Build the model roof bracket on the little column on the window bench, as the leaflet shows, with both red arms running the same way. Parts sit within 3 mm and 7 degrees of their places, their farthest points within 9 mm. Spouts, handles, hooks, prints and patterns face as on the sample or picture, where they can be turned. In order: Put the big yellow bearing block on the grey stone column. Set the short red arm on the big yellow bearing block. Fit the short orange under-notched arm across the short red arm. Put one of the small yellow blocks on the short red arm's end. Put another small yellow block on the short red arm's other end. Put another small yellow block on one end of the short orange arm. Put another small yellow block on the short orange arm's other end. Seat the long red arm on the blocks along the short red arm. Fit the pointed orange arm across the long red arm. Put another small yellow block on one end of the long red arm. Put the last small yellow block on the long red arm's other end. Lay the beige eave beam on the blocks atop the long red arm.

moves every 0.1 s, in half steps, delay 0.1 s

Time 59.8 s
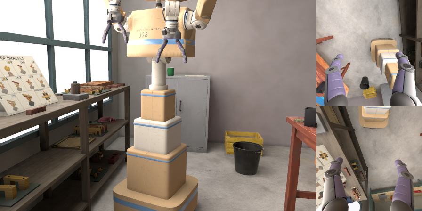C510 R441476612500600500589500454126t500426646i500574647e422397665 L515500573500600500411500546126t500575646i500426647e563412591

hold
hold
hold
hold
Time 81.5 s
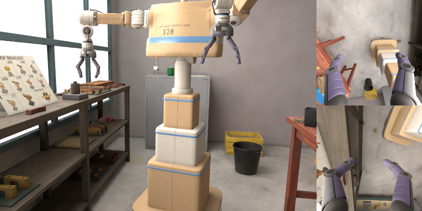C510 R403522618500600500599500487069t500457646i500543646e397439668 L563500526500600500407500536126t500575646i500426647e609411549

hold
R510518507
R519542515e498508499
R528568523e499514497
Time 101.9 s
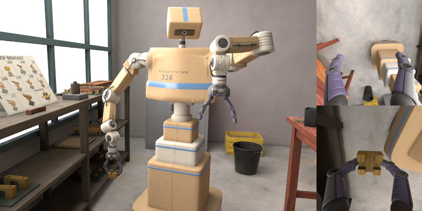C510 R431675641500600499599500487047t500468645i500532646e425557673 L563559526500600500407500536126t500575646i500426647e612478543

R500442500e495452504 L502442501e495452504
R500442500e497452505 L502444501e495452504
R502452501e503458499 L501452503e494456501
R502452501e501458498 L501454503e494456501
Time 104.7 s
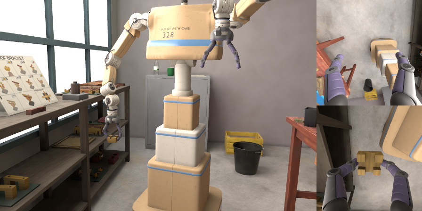C510 R431619641500600499599500487047t500468645i500532646e427503674 L563504526500600500407500536126t500575646i500426647e611425546

R495474508
R489448517
R482418524
R478398531501502498500
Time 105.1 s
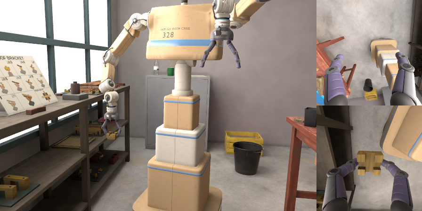C510 R430613643500600499599500487047t500468645i500532646e424500678 L563504526500600500407500536126t500575646i500426647e611425546

R474384536
R470376538
R470374538502502501500
R473376537
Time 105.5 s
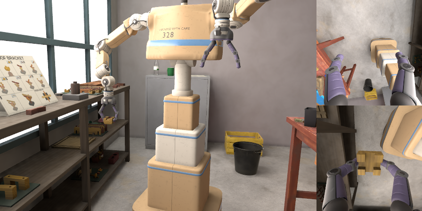C510 R424589650500600500599500486047t500469645i500532646e411482687 L563504526500600500407500536126t500575646i500426647e611425546

R474372533
R474370529
R477368521
R480366516
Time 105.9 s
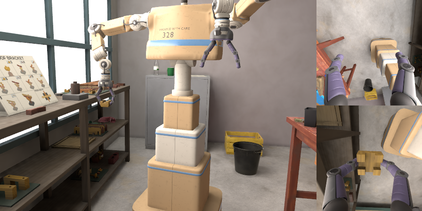C510 R418563656499600500599501486047t500469645i500532646e402456690 L563504526500600500407500536126t500575646i500426647e611425546

R480368501
R478370486
R471384457
R467404430e515440477
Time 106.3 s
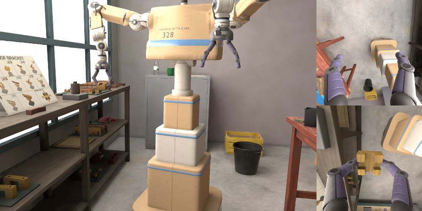C510 R414537655499600500599501486047t500469645i500532646e402424685 L563504526500600500407500536126t500575646i500426647e611425546

R460422404e500474460
R460442393e492492435
R460456388e493490419
R468464396498502499500
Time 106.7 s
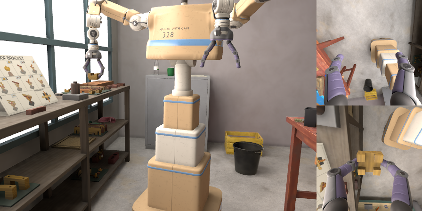C510 R405523635500600501599500485047t500469645i500532646e403416677 L563504526500600500407500536126t500575646i500426647e611425546

R476470415 L503496502500500500500
R485476438497500501500
R493486467
R498492489
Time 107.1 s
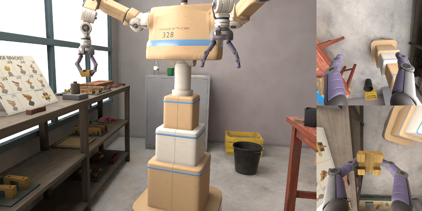C510 R400518619500600501599500485047t500469645i500532646e404413663 L563504526500600500407500536126t500575646i500426647e611425546

hold
hold
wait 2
R503494502
hold
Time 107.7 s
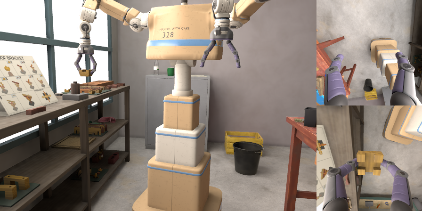C510 R400518619500600500599500485047t500469645i500532646e404412662 L563504526500600500407500536126t500575646i500426647e611425546

hold
R503496502
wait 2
B499498500
B495492498
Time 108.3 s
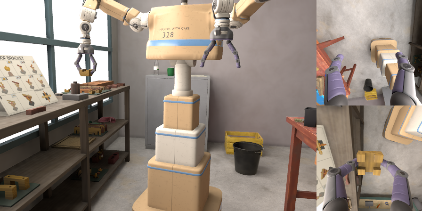C510 R400518619500600500599500485047t500469645i500532646e404412662 L563504526500600500407500536126t500575646i500426647e611425546

B489484496
B484475494
B479467492
B474461491
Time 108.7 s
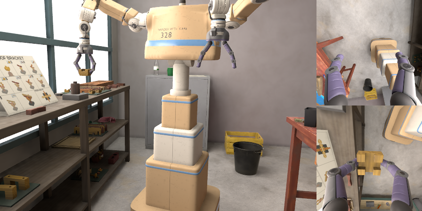C510 R396517625500600500599500484047t500469645i500532646e400412669 L559504531499600500407499537126t500575646i500426647e606425551

B471456489
B469453489
B468452488
B469453489
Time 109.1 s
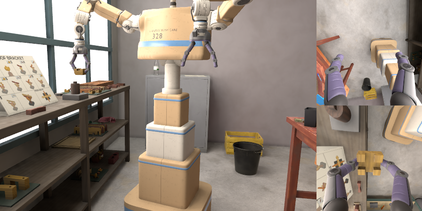C510 R383518648500600500598500481047t500469645i500532646e389412691 L542504548500600500408500540126t500575646i500426647e591425566

B470454489
B473459490
B477465491
B481471493
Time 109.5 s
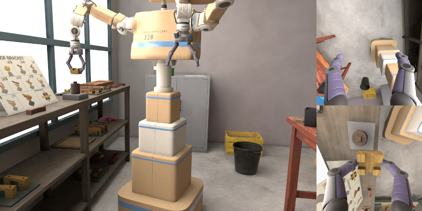C510 R370518671500600500598500478047t500469645i500532646e378412713 L526504567500600500410500543126t500575646i500426647e576425583

B486479495
B492488497
R504496501
hold
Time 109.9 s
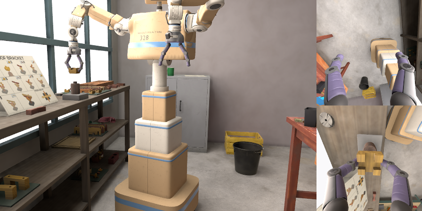C510 R364518683500600500597500476047t500469645i500532646e372412724 L519504576500600500410500544126t500575646i500426647e568425591

hold
hold
hold
R502512504 L502496504
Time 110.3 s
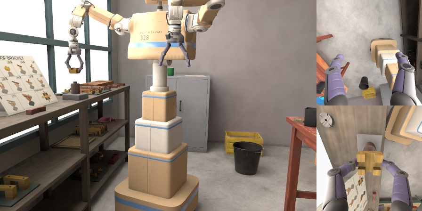C510 R364518682500600500597500476047t500469645i500532646e372412725 L519504575500600500410500544126t500575646i500426647e568425591

R503526499497500501500
R503538499
R503540499497498501500
R503536502497498501500
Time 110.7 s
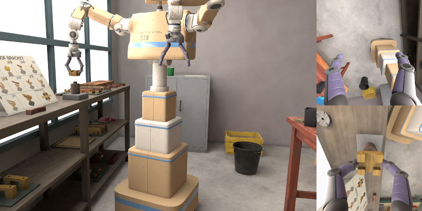C510 R364523682500600499597500476047t500469645i500532646e371415724 L519504575500600500410500544126t500575646i500426647e568425591

R503526502496500499500
R503512502
hold
hold
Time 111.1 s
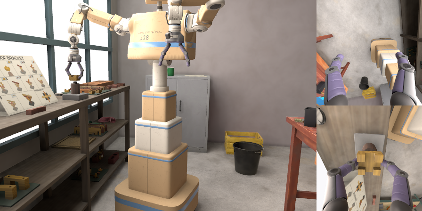C510 R364529682501600497597499477047t500469645i500532646e369419723 L519504575500600500410500544126t500575646i500426647e568425591

hold
R503498499502500501500
R503500499
R503500499
R503500499
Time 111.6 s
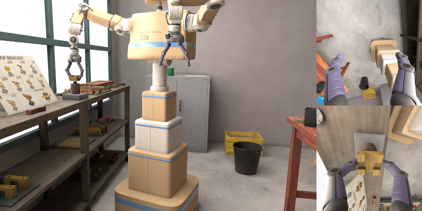C510 R364530682500600498597499477047t500469645i500532646e369419722 L519504575500600500410500544126t500575646i500426647e568425591

R504500501
R503500502
R502500501
R502502501
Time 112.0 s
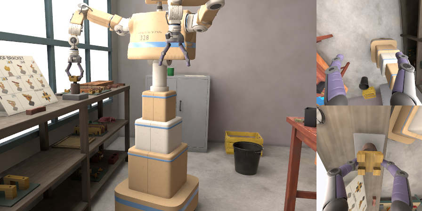C510 R365531682500600498597499477047t500469645i500532646e369420721 L519504575500600500410500544126t500575646i500426647e568425591

hold
R503500502
R503504502
R502504501
R502496501
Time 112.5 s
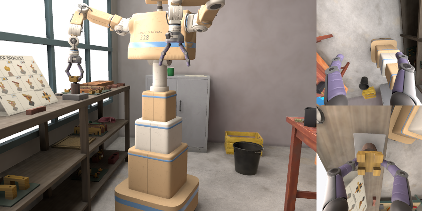C510 R365531681500600498597499477047t500468645i500532646e369420721 L519504575500600500410500544126t500575646i500426647e568425591

hold
hold
hold
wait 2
Rt500526492i500462485
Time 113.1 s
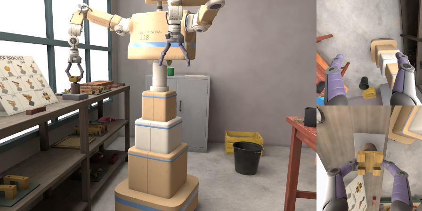C510 R364531681500600498597499477050t500467645i500534646e369420721 L519504575500600500410500544126t500575646i500426647e568425591

Rt500509498i500486497
Rt500499500i500501500
R503498502t500497500i500503500
Rt500495500i500504500
Rt500494500i500505500
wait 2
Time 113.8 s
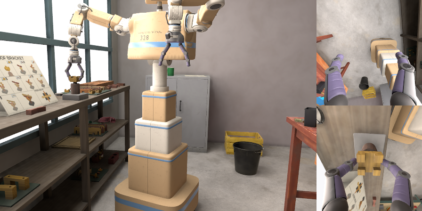C510 R365531681500600498597499477060t500462645i500538646e369420721 L519504575500600500410500544126t500575646i500426647e568425591

R502494501i500501500
R502480501
R502464501502500501500
R503456502t500500501
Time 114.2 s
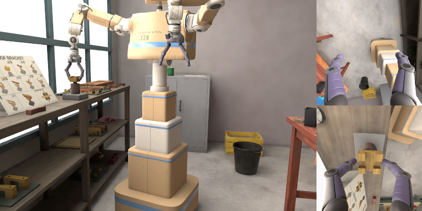C510 R364529681500600498597499477063t500460645i500539646e369419721 L519504575500600500410500544126t500575646i500426647e568425591

R503456502504500501500
R503470502
hold
R502496501
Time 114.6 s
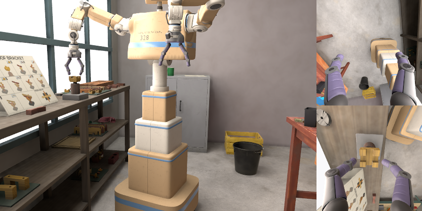C510 R365522682500600500597500477063t500460646i500539646e371415723 L519504575500600500410500544126t500575646i500426647e568425591

hold
Rt500505500i500495501
hold
Rt500505499i500495500
Rt500505500i500495500
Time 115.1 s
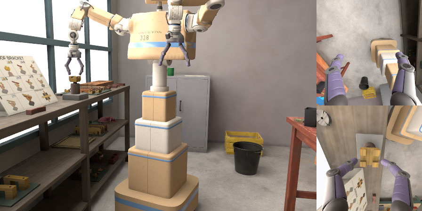C510 R365522681500600500597500477056t500464646i500536647e371415722 L519504575500600500410500544126t500575646i500426647e568425591

Rt500505500i500495500
Rt500505500i500495500
Rt500505500i500495500
Rt500505500i500495500
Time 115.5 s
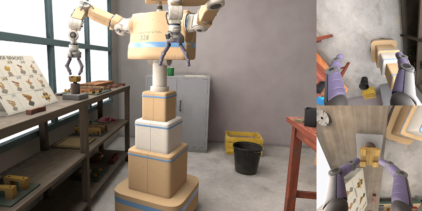C510 R365522681500600500597500477045t500470646i500531647e371415722 L519504575500600500410500544126t500575646i500426647e568425591

Rt500505500i500495500
Rt500505500i500495500
Rt500505500i500495500
Rt500505500i500495500
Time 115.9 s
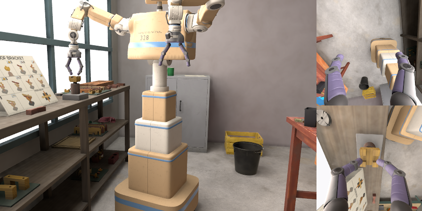C510 R365522681500600500597500477033t500476646i500525647e371415722 L519504575500600500410500544126t500575646i500426647e568425591

Rt500505500i500495500
Rt500505500i500495500
Rt500505500i500495500
Rt500505500i500494500
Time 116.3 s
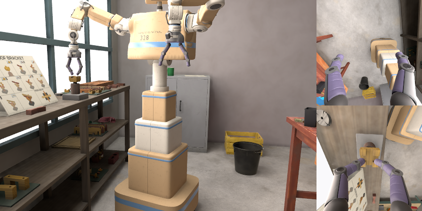C510 R365522681500600500597500477020t500482646i500519647e371415722 L519504575500600500410500544126t500575646i500426647e568425591

Rt500505500i500494500
Rt500505500i500494500
Rt500505500i500494500
Rt500505500i500494500
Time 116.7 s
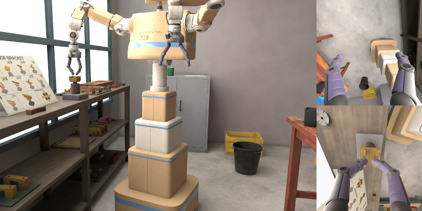C510 R365522681500600500597500477008t500489646i500513647e371415722 L519504575500600500410500544126t500575646i500426647e568425591

Rt500505500i500494500
Rt500503499i500495498
Rt500513494i500480490
R502502501t500517491i500475486
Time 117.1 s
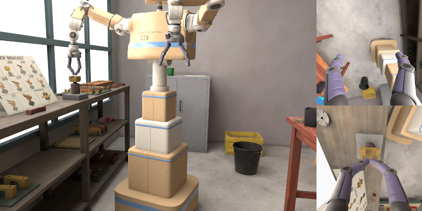C510 R365522681500600500597500477000t500494646i500507647e371415722 L519504575500600500410500544126t500575646i500426647e568425591

R502506501t500510496i500485493
R502508501t500502499i500496498
R503510502t500501499
R503510502i500496498
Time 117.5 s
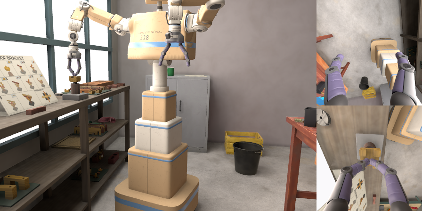C510 R364524681500600500597500477000t500494646i500507647e371416722 L519504575500600500410500544126t500575646i500426647e568425591

R504508501i500496498
R503506499
R502504501
R501506503
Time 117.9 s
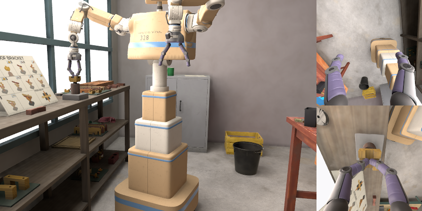C510 R364527681500600500597500477000t500493646i500507646e370417721 L519504575500600500410500544126t500575646i500426647e568425591

R502506504
R502510504t500513493i500480489
R502514504t500524485i500466476
R505518503t500529480i500459468
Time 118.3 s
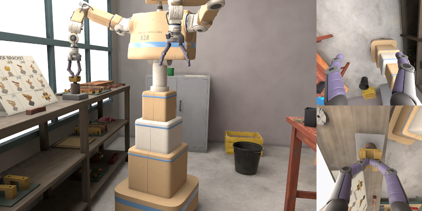C510 R364528681499600500597501477000t500495644i500505645e370418720 L519504575500600500410500544126t500575646i500426647e568425591

R505520503
R505522503t500528482
R502522504
R502522504i500459469
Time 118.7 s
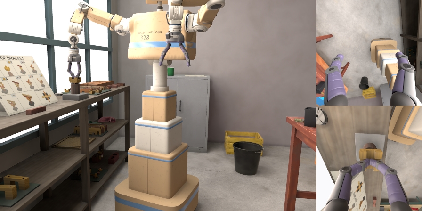C510 R364529681499600500597501477000t500496643i500505645e370419719 L519504575500600500410500544126t500575646i500426647e568425591

R504522505498500499500
R504524505t500528482
R505526503
R499498502500500500500
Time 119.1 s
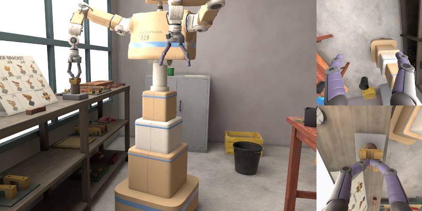C510 R364530681499600499597501477000t500496643i500505644e369420719 L519504575500600500410500544126t500575646i500426647e568425591

R501498503
hold
hold
hold
